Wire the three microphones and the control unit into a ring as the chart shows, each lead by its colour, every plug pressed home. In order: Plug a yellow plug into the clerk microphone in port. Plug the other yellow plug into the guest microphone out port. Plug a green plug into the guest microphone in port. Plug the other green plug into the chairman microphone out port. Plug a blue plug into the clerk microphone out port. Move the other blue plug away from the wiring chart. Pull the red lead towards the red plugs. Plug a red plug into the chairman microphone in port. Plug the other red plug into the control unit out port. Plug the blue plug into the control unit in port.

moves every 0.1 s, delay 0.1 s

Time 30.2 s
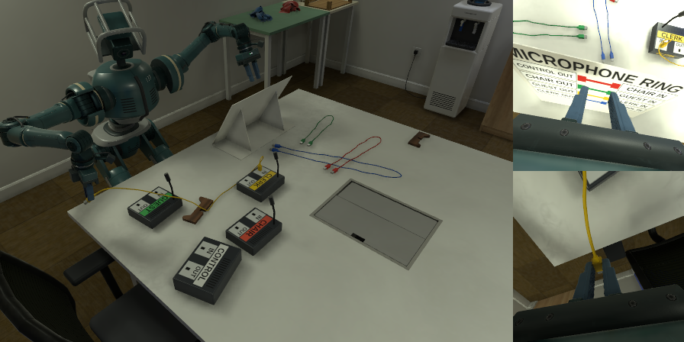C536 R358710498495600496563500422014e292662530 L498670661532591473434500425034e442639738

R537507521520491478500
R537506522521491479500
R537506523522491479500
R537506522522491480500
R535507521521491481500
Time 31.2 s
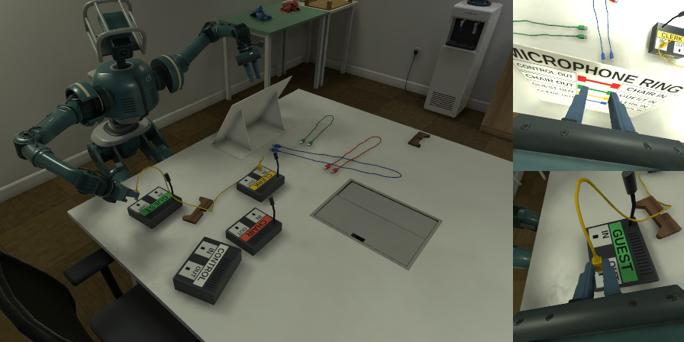C536 R388723517542571557581500442014e303672526 L498670661532591472434500425034e443639738

hold
hold
hold
R499505500
R498510500
R498512499
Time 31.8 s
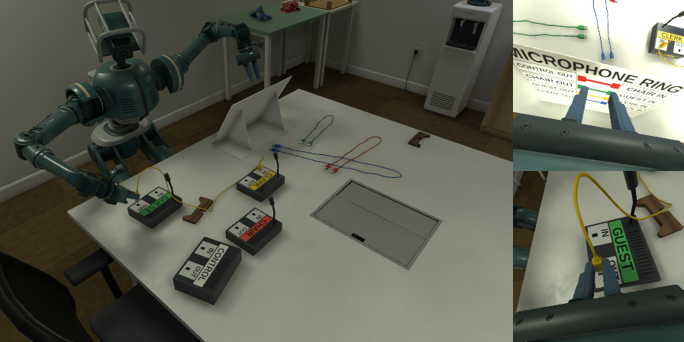C536 R388724517542571557581500441014e303673526 L498670661532591473434500425034e442639738

R499510499500501500500
R500508500
R500507500
R500505500
hold
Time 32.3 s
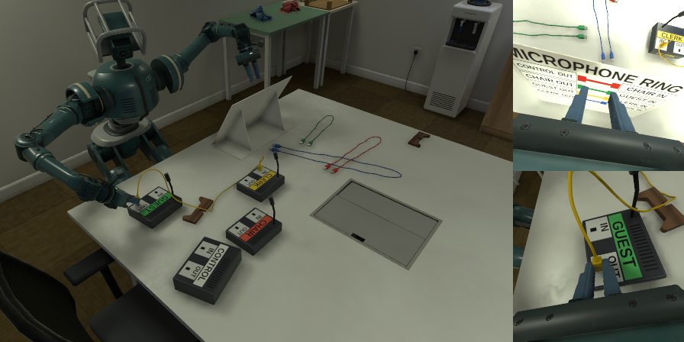C536 R387728516542570557581499441014e303675526 L498670661532591472434500425034e442639738

hold
R499502500
R499499499
R499501499
R499504499
R500505500
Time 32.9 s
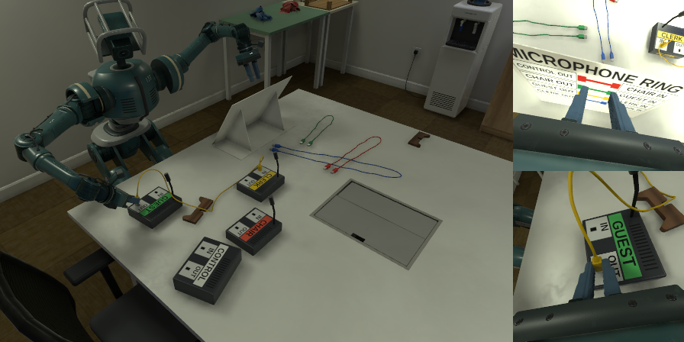C536 R387728516542571557581499441014e303675526 L498670661532591472434500425034e442640738

hold
hold
R500502501
R501499502
R501502502
R501505501
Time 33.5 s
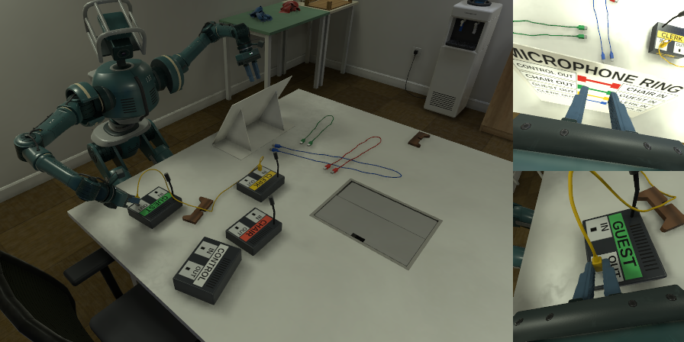C536 R387728517542571557581500441014e303675526 L498670661532591473434500425034e442640738

hold
hold
hold
R499501500
R499499500
R498501500
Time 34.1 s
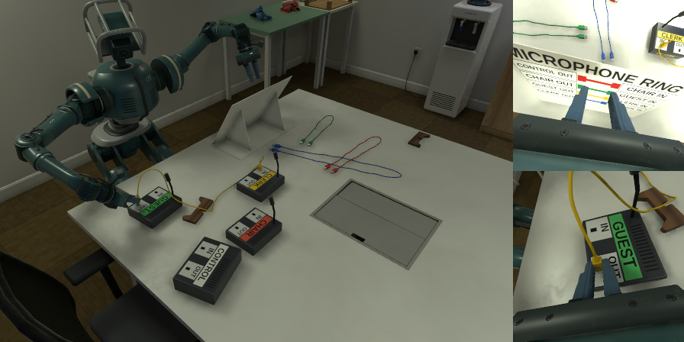C536 R387729517542571557581499441014e303675526 L498670661532591473434500425034e442639738

R499504500
R500505500
hold
hold
R500501500
R501499499
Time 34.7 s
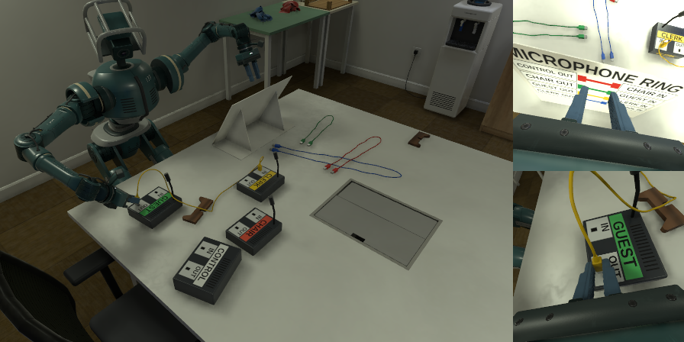C536 R387729517542570557581499441014e302675526 L498670661532591472434500425034e442639738

R502501499
R502504499
R501505500
R500505499
hold
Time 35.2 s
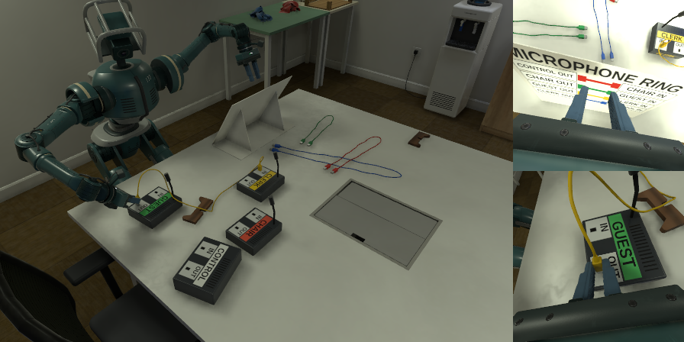C536 R387729516542570557581500441014e303675526 L498670661532591472434500425034e442639738

hold
R499501499
R498499498
R498501498
R498505499
hold
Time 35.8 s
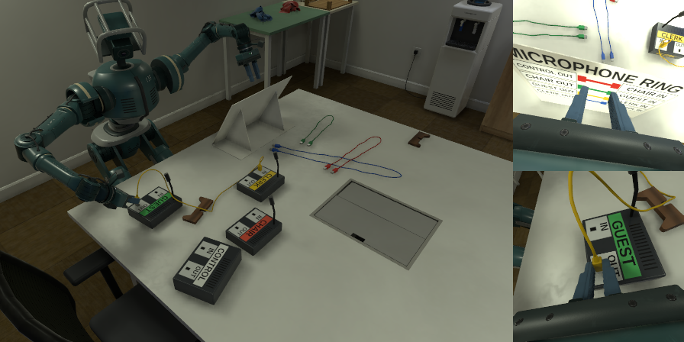C536 R387728516542571557581500441014e303675526 L498670661532591472434500425034e442639738

hold
hold
R500502502
R501499503
R502502504
R503505503
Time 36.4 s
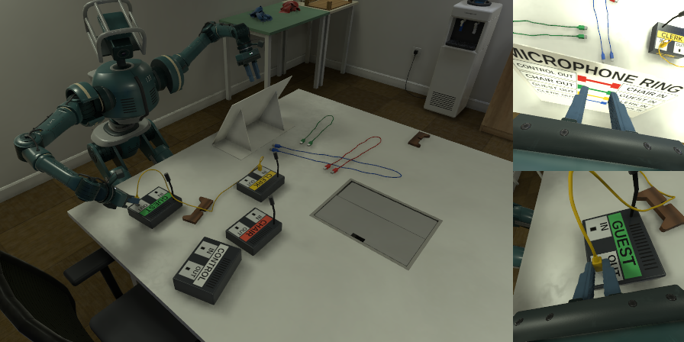C536 R387728516542571557580499441014e302675526 L498670661532591473434500425034e442639738

R502505502
hold
hold
hold
R499507499
R499511499
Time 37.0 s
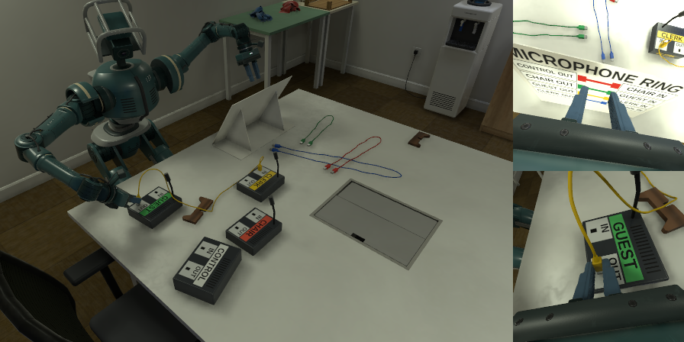C536 R388729517542570557581500441014e303675526 L498670661532591472434500425034e442639738

R500514499
R500517499
R500518499
hold
hold
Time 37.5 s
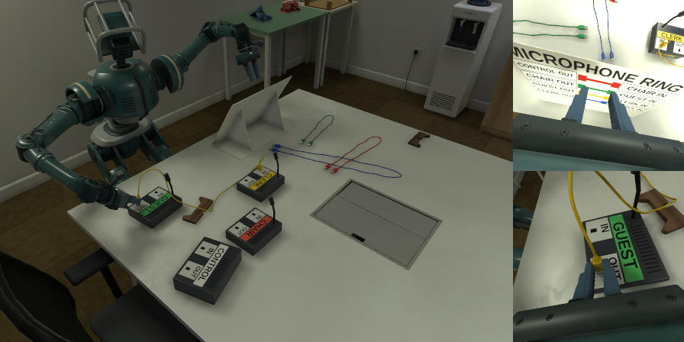C536 R388730517543569558581499441014e303676526 L497670661532591472434500425034e443639738

hold
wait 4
R500513500496500504500
R500510500495501505500
R500511500495501505500
R500512500496500504500
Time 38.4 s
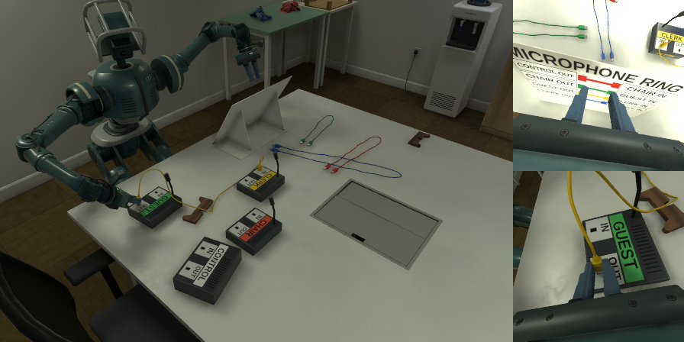C536 R388730517542571557581499441014e303676526 L498670661532591472434500425034e442640738

R500515500
R500518500
R500519500
hold
hold
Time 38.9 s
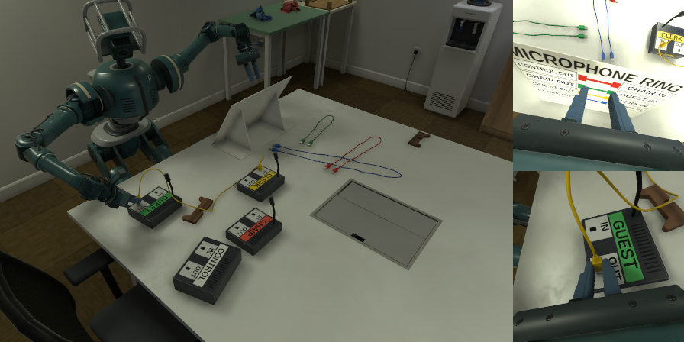C536 R388730517541572556581499441014e303675526 L497670661532591472434500425034e442639738

hold
hold
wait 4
R499513499501500500500
R499509498504500498500
R499509498505500497500
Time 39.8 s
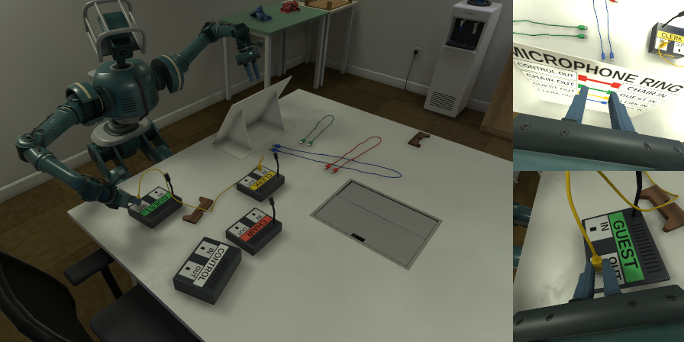C536 R388730517542570557581499441014e303676526 L498670661532591472434500425034e442639738

R499510498503500498500
R500513499
R500516499
R500517499
hold
